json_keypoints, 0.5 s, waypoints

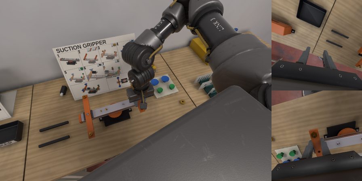R 367 -206 973, 0 0 -100, 18 98 0, 25. L 460 380 1078, 0 0 -100, -2 -100 0, 44. Base. Head -30 56. Camera 112 -36 1537, 48 -28 -83, -50 -86 0
{"right": {"points": [366.9, -206.1, 1093.3, 362.4, -228.1, 973.2, 370.8, -183.5, 973.3]}, "left": {"points": [460.4, 380.2, 1198.0, 459.8, 347.5, 1078.1, 461.0, 412.0, 1077.9]}, "base": [0.0, 0.0, 0.000], "head": [-0.527, 0.977]}

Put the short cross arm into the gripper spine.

{"right": {"points": [366.1, -205.5, 1080.6, 364.2, -215.2, 960.5, 368.0, -195.3, 960.6]}, "left": {"points": [460.3, 380.1, 1198.0, 459.8, 347.4, 1078.2, 460.9, 411.9, 1077.9]}, "base": [-0.1, 0.0, 0.000], "head": [-0.525, 0.976]}
